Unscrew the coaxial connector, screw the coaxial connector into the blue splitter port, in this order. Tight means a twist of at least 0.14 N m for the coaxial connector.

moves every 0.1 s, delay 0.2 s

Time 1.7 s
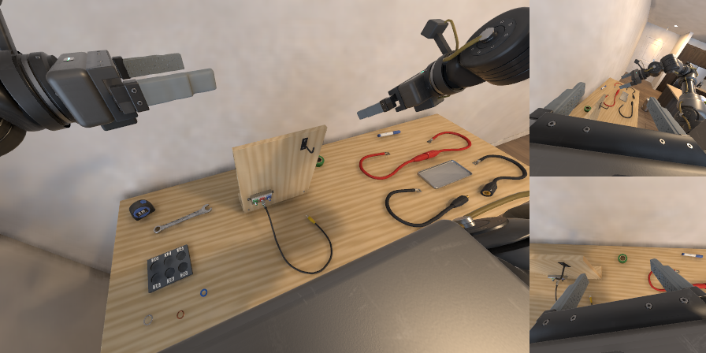C551 R568562360476573564583482552110e638512286 L474524317582507557557487419110e368557280

Re501493502 L500494500
hold
hold
hold
hold
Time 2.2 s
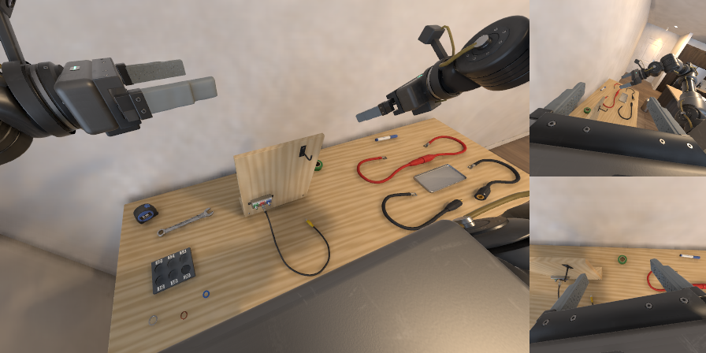C551 R568564360476573564583482552110e638512286 L474526317582507557557487419110e368558279

hold
B497500497
B487500490
B474500479
R503498494 L504498494 B462501469
R505497492 B451502460
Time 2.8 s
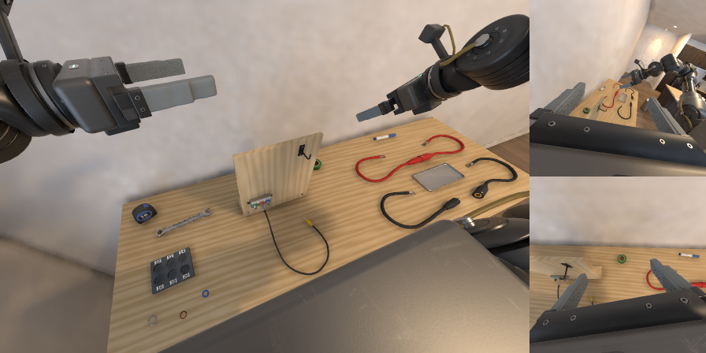C551 R569564360476574563583482552110e639512285 L474526316582507557557486419110e369558278

L505497493 B444502455
B440503453
R498499499 B440503452
B444502456
B450502462
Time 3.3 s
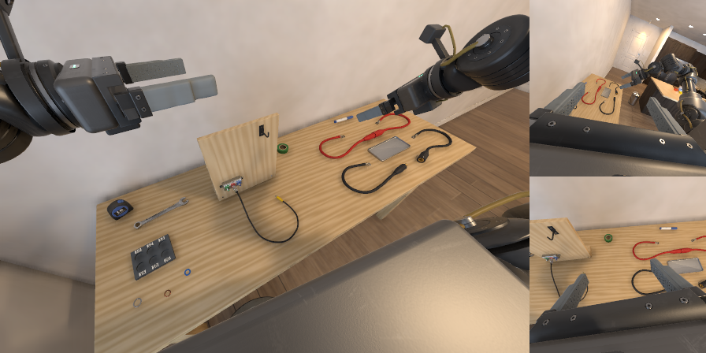C551 R568564360476573564584482552110e638512286 L474526317582507557557487419110e368558280

B459501467
B471501477
B484501487
R496502506
L495502506
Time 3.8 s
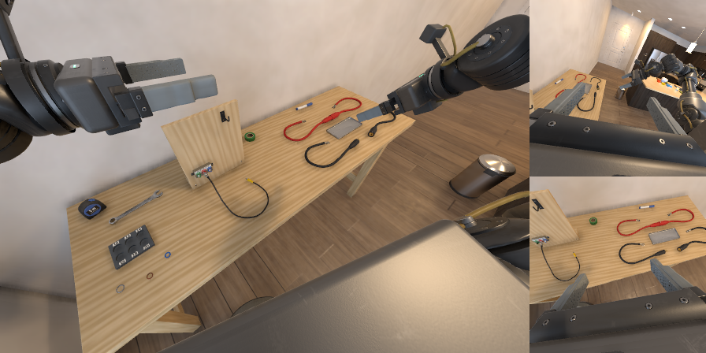C550 R568563360476573564584482552110e637512287 L474525317582507557557487419110e367558281

hold
hold
hold
hold
hold
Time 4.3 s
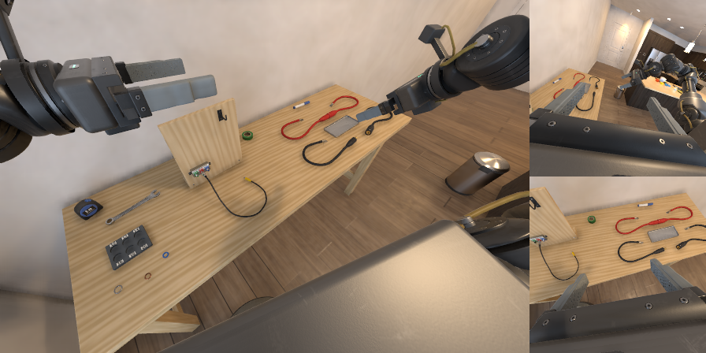C551 R568564360476573564583482552110e639512285 L474526317582507557557487419110e369558279

hold
hold
hold
hold
B500500500
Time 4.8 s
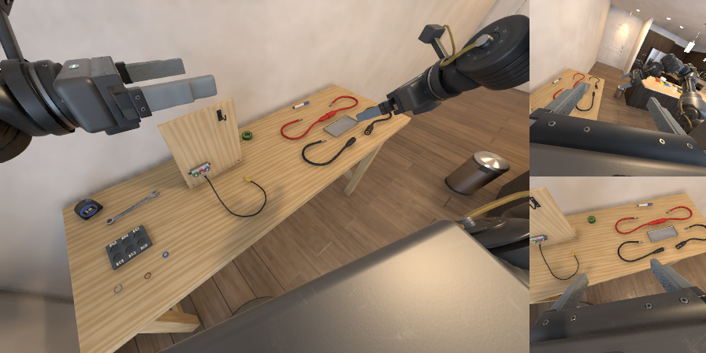C551 R568564360476573564583482552110e638512286 L474526317582507557557487419110e368558279

R499502501500500501500
R496505504499499504500e503509502
R494508507498499507500e505515504
R492511510498498509500e507521506
R490515512498498512500e507527508
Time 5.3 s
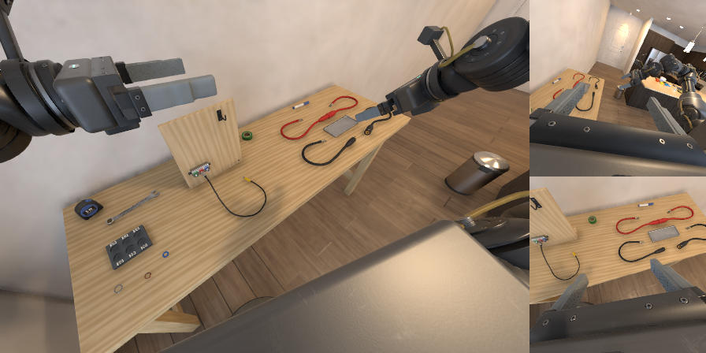C551 R568565361474573563584484553110e639513287 L474526317582507557557487419110e368558279

R487518515498497514500e507533510
R482521518498497516500e508541513
R478523521498497517500e505545517
R474526523499497518500e502549519
R470530525499497518500e498550522
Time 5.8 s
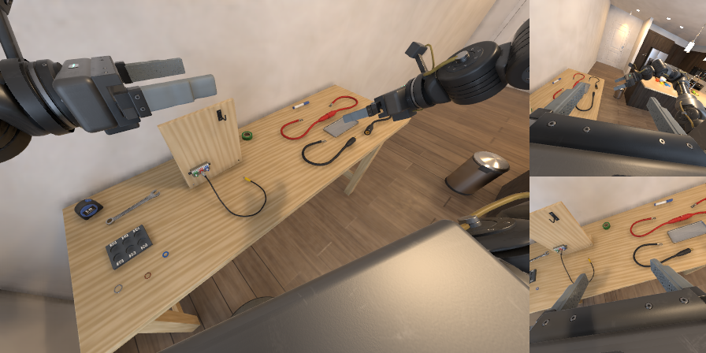C551 R562573368456568559582505556110e642528291 L474526317582507557557487419110e368558280

R465532526499497518500
R460536526500497518500e488552527
R454538525500497516500e482550529
R449539522501496514500e475547532
R443541519502496512500e471543533
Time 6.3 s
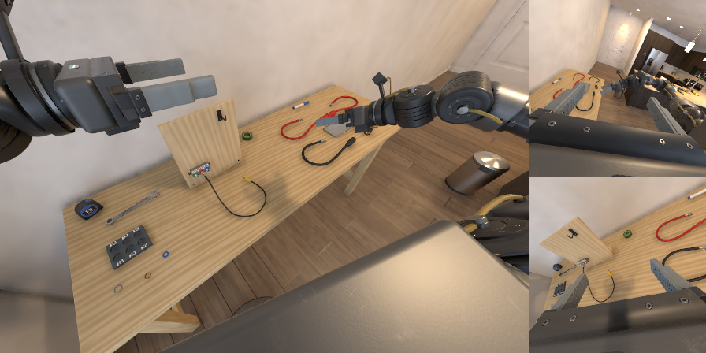C551 R545589380434552554573531560110e640555303 L474526317582507557557487419110e368558279

R440542515502496510500e466540533
R438540510503496507500e461537533
R437539505504496505500e458532532
R437536501505495503500e456526531
R440533497506495501500e456520528
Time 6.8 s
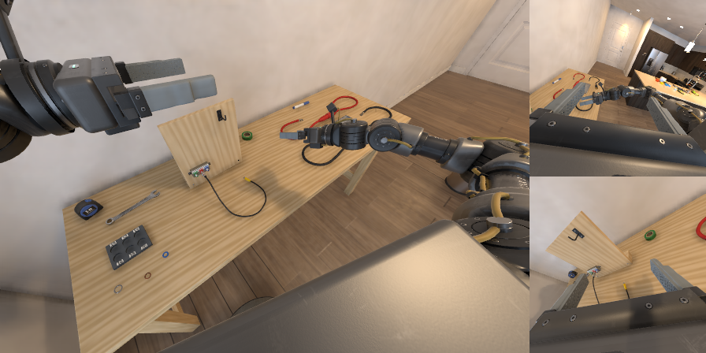C551 R517609390421536549561543566110e624577320 L474526317582507557557487419110e368558279

R443530494507495499500e456515526
R448526492508495498500e458511523
R454521491509495497500e460508520
R461517492508495497500e466504516
R468513492507496497500e470502513
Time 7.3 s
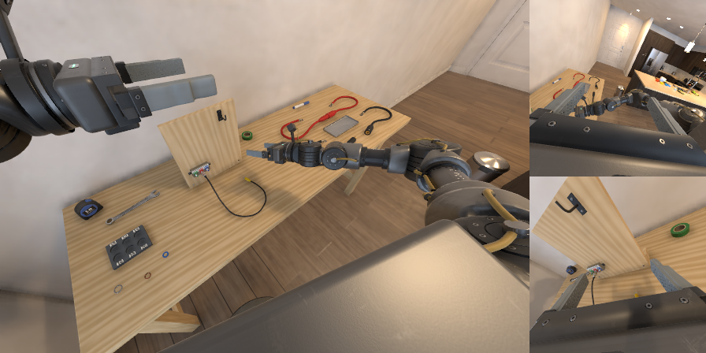C551 R486626388416530545554536576110e601586335 L474526317582507557557487419110e368558279

R474511493506496498500e475501510
R481507494505497499500e481500508
R488505496504498499500e487500505
R493502498
hold
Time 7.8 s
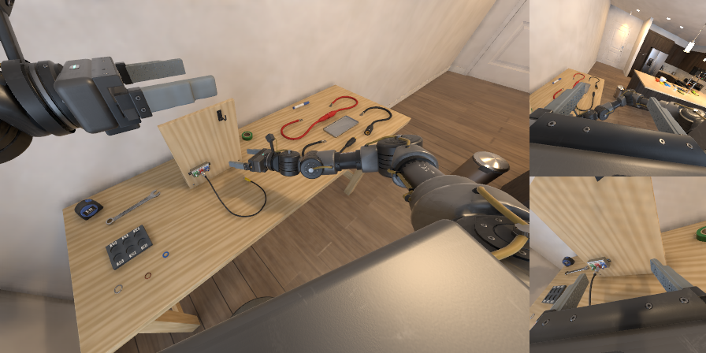C551 R471633385414528542549524584110e587588341 L474526317582507557557487419110e368558279

hold
hold
R491505501500500500480 L494510506499496501491
R481511502500500500460 L487521513498492501483
R473516501 L481532519498489502500
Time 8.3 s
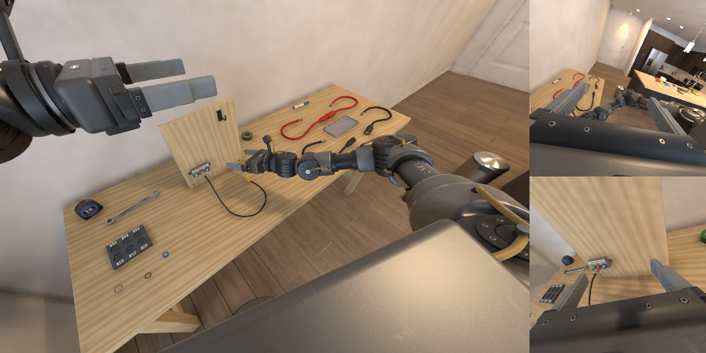C551 R469633384414528542549522585110e585588342 L474526317582507557557487419110e368558279

R472518500500500499460 L477539521497487502491
R473518499500500500466 L475545521497484502500
R477516498 L474548520497483503491
R481513498 L474550519497483503500
R485509499 L475551518496483503492
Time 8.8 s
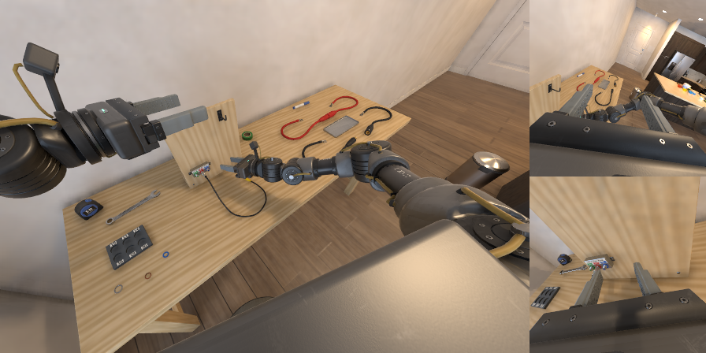C551 R456642385414528542548522585050e573594342 L464545327567513573574486435078e366568275

R491506500 L475552517496483503500
R497502500 L474553516496482503491
L475553515497482503500
L477553514497483503492
L478551514497484502500
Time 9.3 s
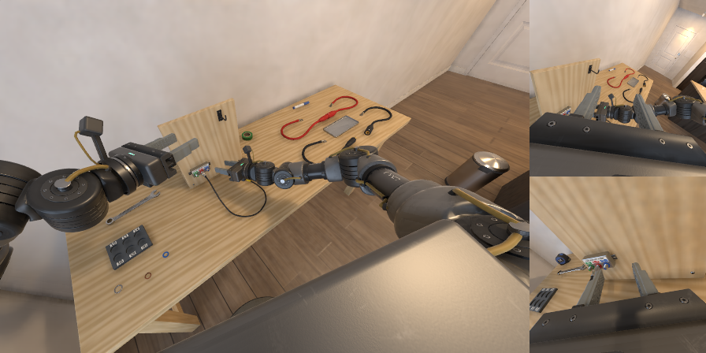C551 R450645384414528542548522585050e565598341 L450571336541521589591486461058e367587268

L479547513497484502500
L482541512498486502500
L486534510498488502500
L487529508498489502500
L486527507499490501500e597544463
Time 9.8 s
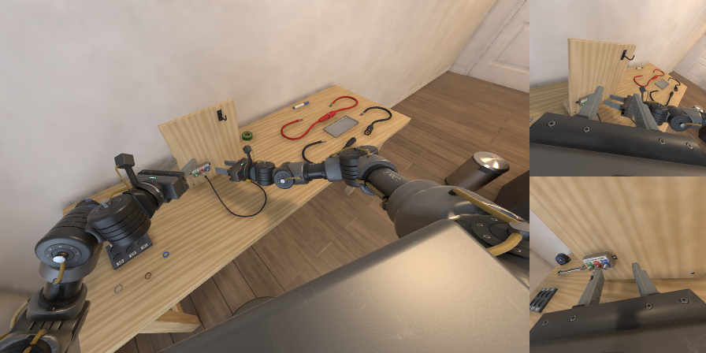C551 R451645384414528542548522585050e566598341 L441596342517527595598489486050e388623251

L486525507499490501500e580527471
L487521507499491501500e544513482
L490517507500492501500e495501494
L490517507500493501500e446488507
L489521507499493501500e429477518
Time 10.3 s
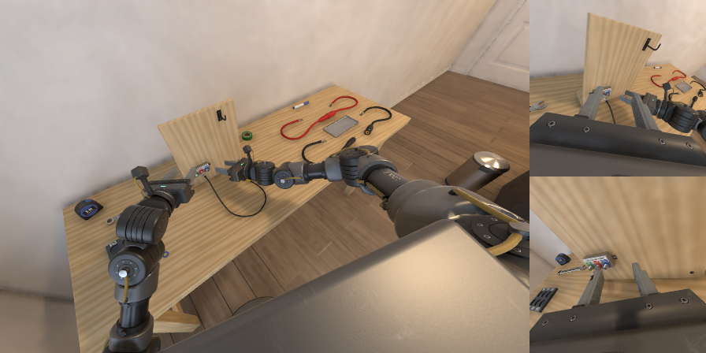C551 R450645384414528542548522585050e565598341 L435609346502531595600491501050e423642236

L487528509498491501500e437470528
L486535512498488502500e460471533
L486539515498486503500e485481530
L488539518497486502500e508493524
L491537519497487502500e516496523
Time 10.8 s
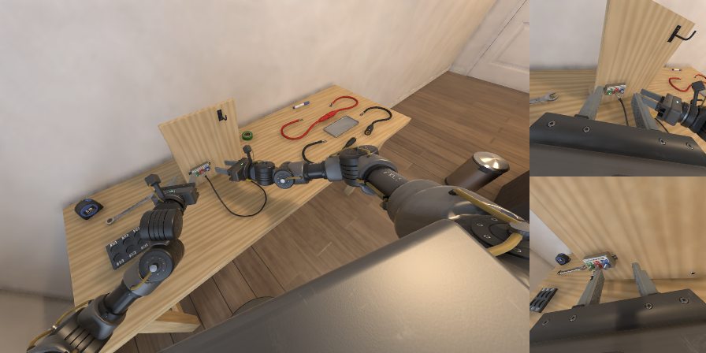C551 R451645385414528542548522585050e566598341 L430623351486532594598494517050e397631245

L494533520497490501500e511492524
L496526520498493501500e505490523
L499519518e504493516
L501513514
L501506507
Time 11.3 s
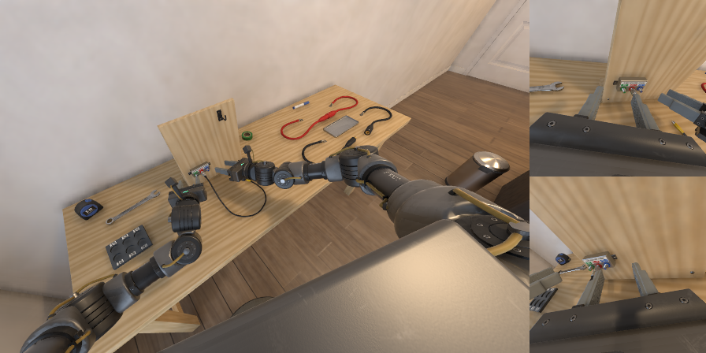C551 R450645384414528542548522585050e565598341 L426639361469535588594498534050e400627256

hold
hold
hold
R496503499499501500500 L500504503499500501500
R492507498498501501500 L499507506499500502500
R488510497498500503500 L498508509498500502500
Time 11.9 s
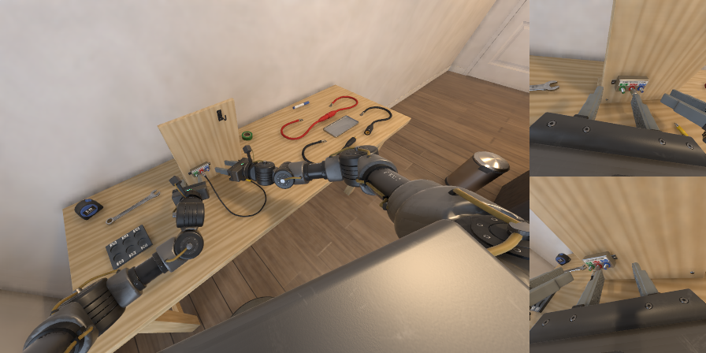C551 R451645384414528542548522585050e565598341 L426642364469536588594498534050e401626259

R486511498498500503500 L498509510498501503500
R484511499497501503500 L497509511497501503500
R485510501497501503500 L496508512497501503500
R486508502498501503500 L495505511498501503500
R487506503498501503500 L495504510498501503500
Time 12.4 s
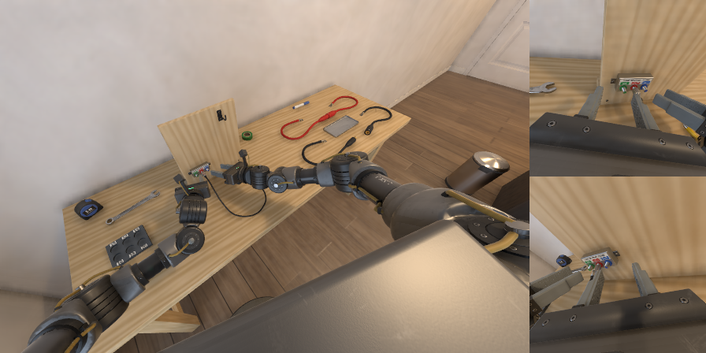C551 R444650384413526542548527583050e559603339 L425646368468537587594503534050e402626260

R489504505498501503500 L495503508498501502500
R491501506 L495502507498500502500
R492500502499500501500 L500501506
R493498497 L505501506
R493498493 L508502505
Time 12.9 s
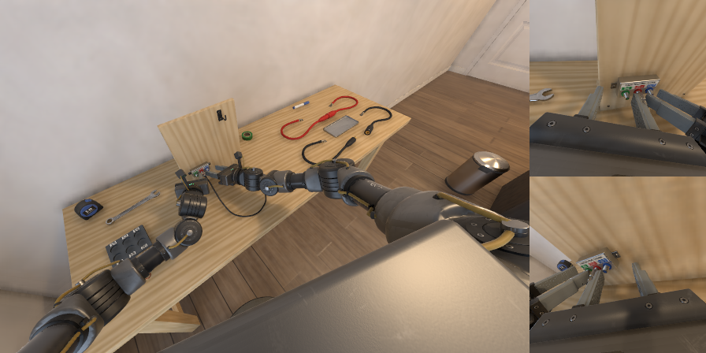C551 R438653386412523542548532582050e551606336 L423648373467539586594509532050e403624263

R491497491 L511502506
R488496489 L513503508
R487496487 L515503509
R486496487
hold
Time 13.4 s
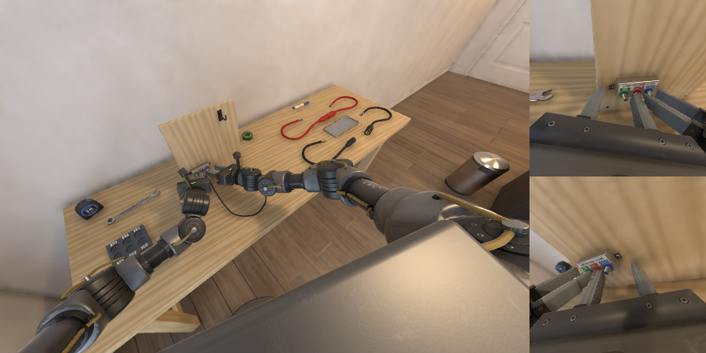C551 R438653386414524544550532580047e550606337 L423648374465539585593509534046e405624265

hold
R484493485 L515506508
R483489482500495501500 L516508508500504499500
R483486483502495499500 L516511508502504497500
R483483483504494497500 L516514507504504494500
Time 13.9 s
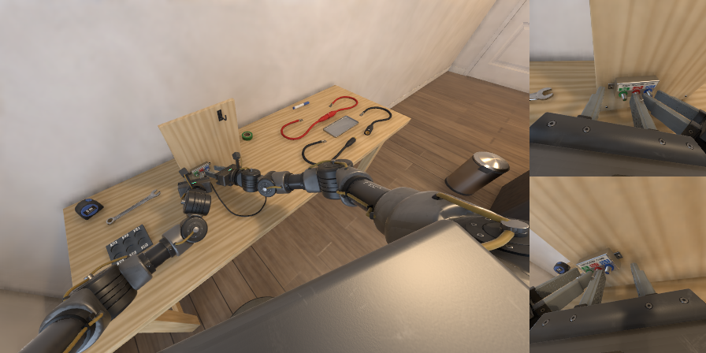C551 R438652386415525546552532579045e550606337 L424648375464538585593509535045e406624266

R483483483506494496500e494485509 L516514508505504492500
R483483483507493495500e493485509 L516514508505504490500
R482484483508493494500e492487508 L517513509506504489500
R481486482508493494500e491488506 L518512509506505489500
R481487482507493495500 L518511510506505490500
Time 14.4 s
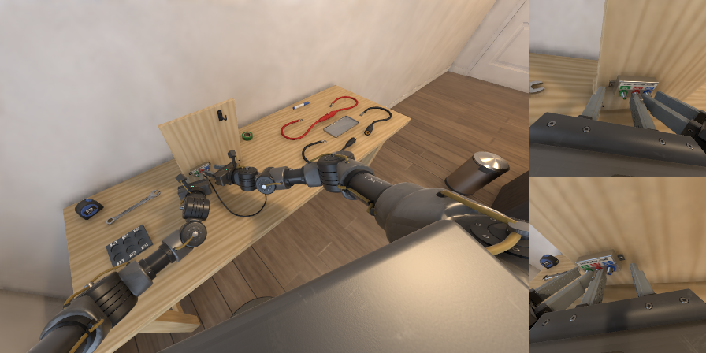C551 R438651385420533550557516581044e550601340 L424650374468532589593494536044e407627262

R480488481507492494500 L519510510506505490500
R480489481507492494500 L519509510506505489500
R480491481506493494500 L520508511506505489500
R480493480505493495500 L520507511505505491500
R480494481504493497500 L519505510504505493500
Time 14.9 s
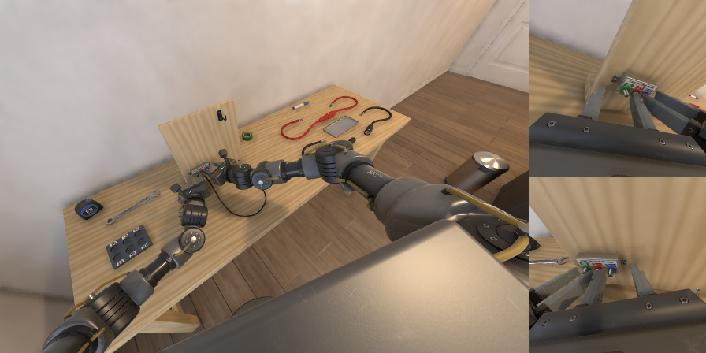C551 R438649385427540555557490582044e548595343 L424652375473522594589469533045e408630257

R485496486501493499500 L515504508501506496500
R490497491499493501500 L509503505500506498500
R494498495 L505502502
R499498498 L502502499
R502498499 L501502496
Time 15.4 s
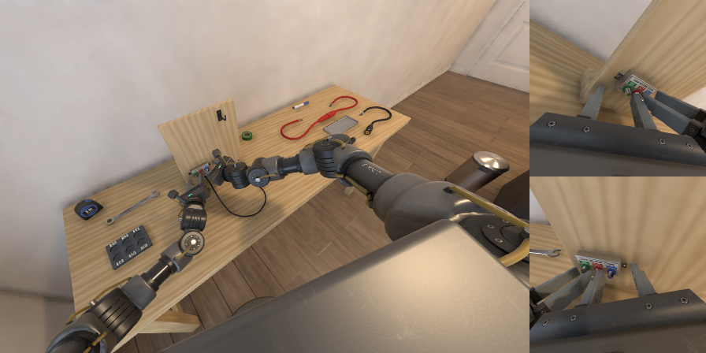C551 R438647385431544558553477581047e546591345 L424654375477516596585455528047e409632254

R505498497 L501501493498502501500
R509499494498498504500 L502498489497501503500
R511500493497499505500 L502496487496500505500
R508500496497500504500
L500499497
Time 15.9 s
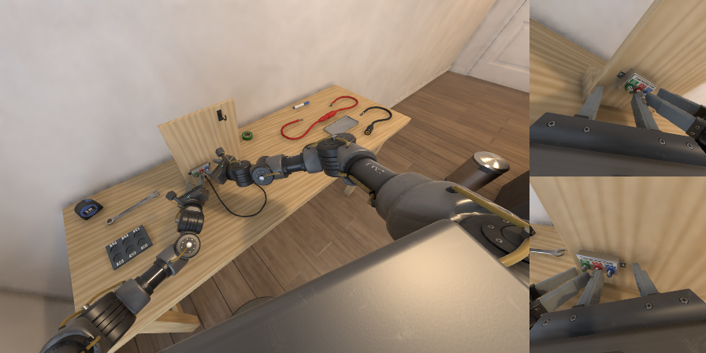C551 R440647385427542554551481584050e550591345 L424654372480518596587457526050e406632252

hold
hold
hold
R504498499500501503500 L501500493498500502500
R508496498500503506500 L501500486496501504500
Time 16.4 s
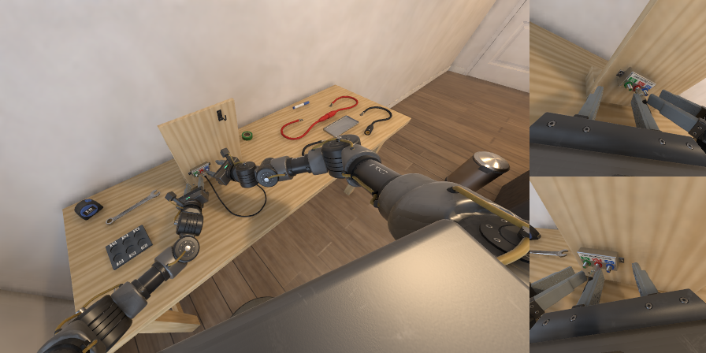C551 R442647384426541553552485584050e552592345 L424653370479520596588461527050e405632250

R509494494500505508500 L499499478495501505500
R506491490500506509500 L495498473494500506500
R500491486500507511500 L490496468493500507500
R495493484500508513500 L484493466492500508500
R490497484500508513500 L481491466491500509500
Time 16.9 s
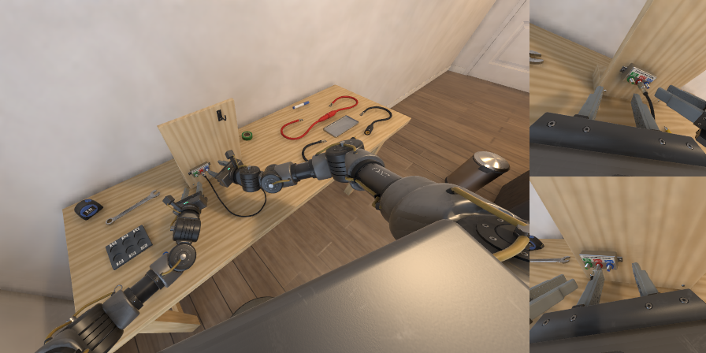C551 R444644382425534557558490581050e556595343 L424653362478525594590469529050e401633245

R488500486500508513500 L479490468490500509500
R486504489500508513500 L479489471491500508500
R486507491500508513500 L481488475492500508500
R488510495500508513500 L484488479494500507500
R490511499500507512500 L486489483495500506500
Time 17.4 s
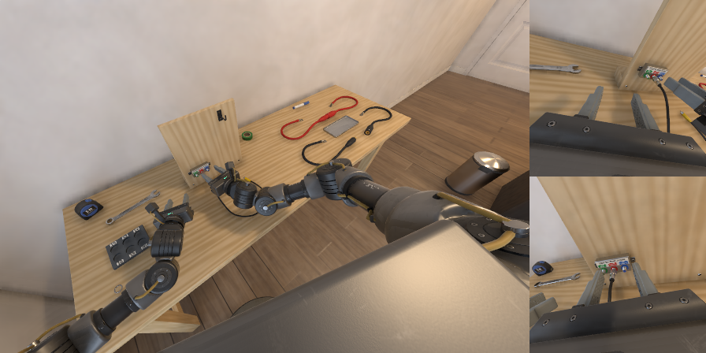C551 R440643375428518567569505572050e549608335 L415648345474536590594487532050e389631236

R492510502501506510500 L489490486495500504500
R493509505501506509475 L491491489496500503500
R494507506500505508500 L495494494498500502500
R495504507497504510500
R497501506486503521500
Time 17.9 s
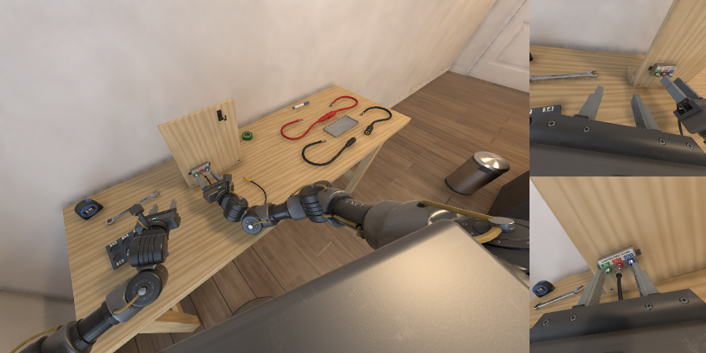C551 R435648375434504575574519564050e536618323 L408643336471542586595499532050e384628232

R498501503474502533500
R499500501467501540500e501511487
R499500501468500540500
R499499501480500526500
R500500500492500510500
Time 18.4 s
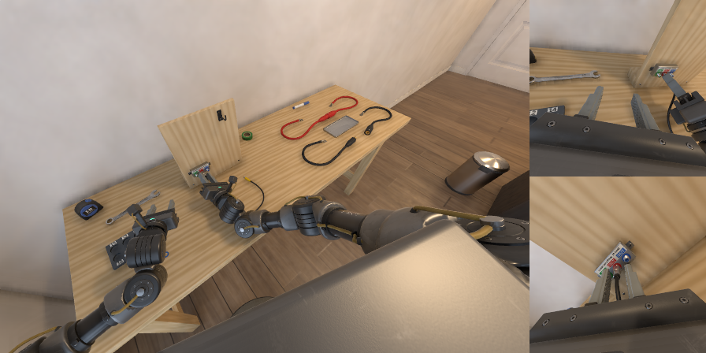C551 R433649377438500578559566547025e532624315 L408642336471542586595500532050e383628232

hold
R500500500500500500481
hold
hold
hold
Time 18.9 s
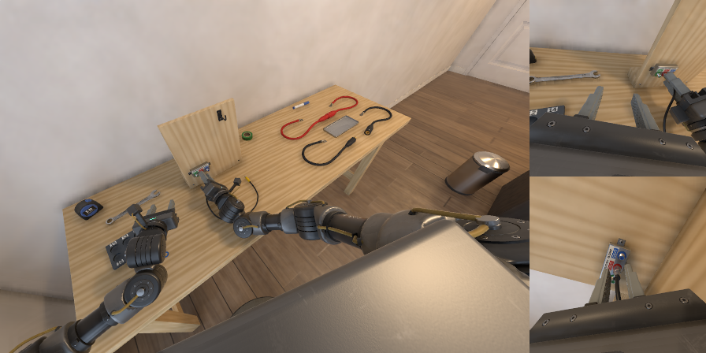C551 R433649377437500578541585533025e533625313 L408642336471542586595500532050e383628232

hold
hold
hold
hold
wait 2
R500500500514500483500
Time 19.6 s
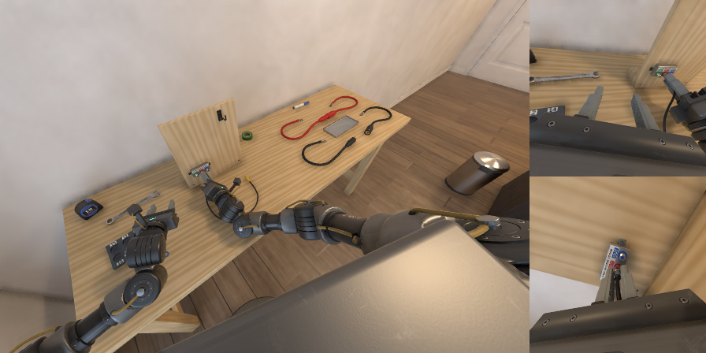C551 R433649377437500578541585533012e533625313 L408642336471542586595500532050e383628232

R500500500527500466500
R500500500534500458500
R500500500535500457500
R500500500534500458500e493485515
R500500500530500463500
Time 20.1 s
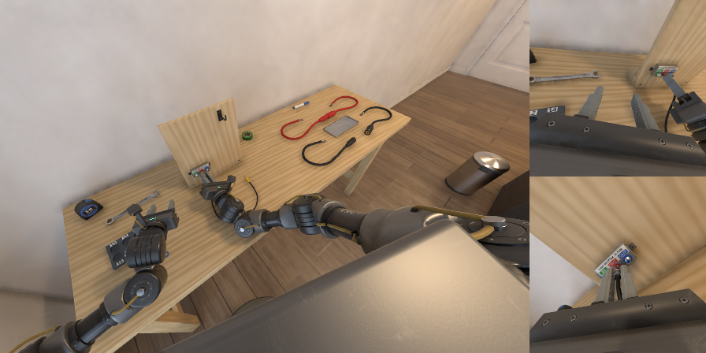C551 R433649377437500578571542557012e532622317 L408642336471542586595500532050e384628232

R500500500519499476500
hold
hold
hold
R500500500511500487504
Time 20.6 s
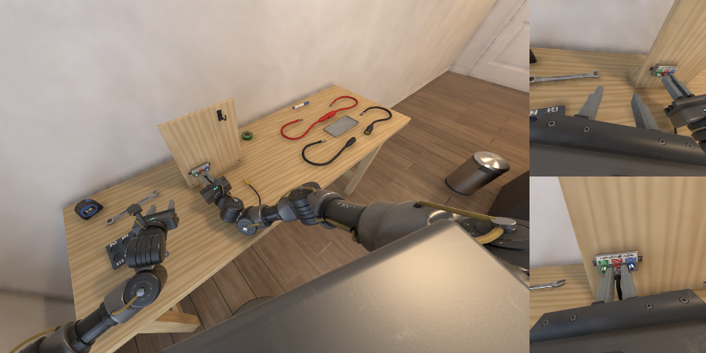C551 R433649377437500578577488562012e530617322 L408642336471542586595500532050e383628232

R500500500523500473500
R500500500528500466500
R500500500528500466500
R500500500527500465500
R500500500526500467507e492485510
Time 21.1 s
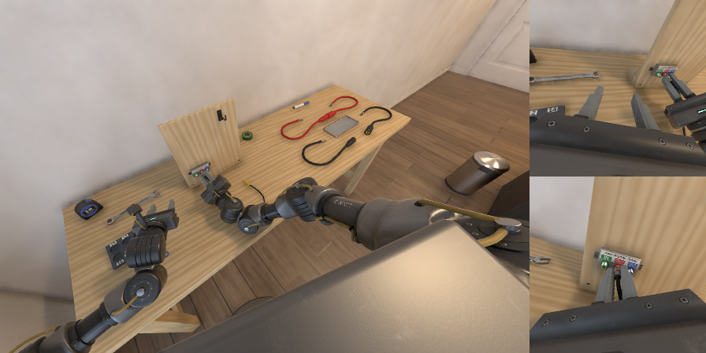C551 R433649377438500578565444552013e528615324 L408642336471542586595500532050e384628232

hold
R499500500501499499510
R499500500484499520507
R500499501471500536500
R500499500464500544500
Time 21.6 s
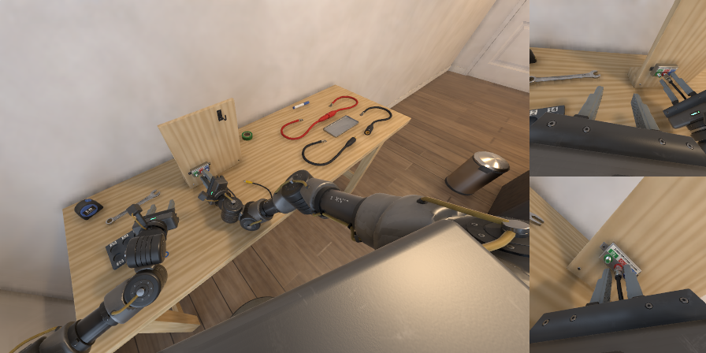C551 R433649377437500578544417535023e525610327 L408642336471542586595500532050e384628232

R500500500463500546500
R501500500463500546500
R501500500464500546500
R500500500464500546500e505513487
R500500500463500546500
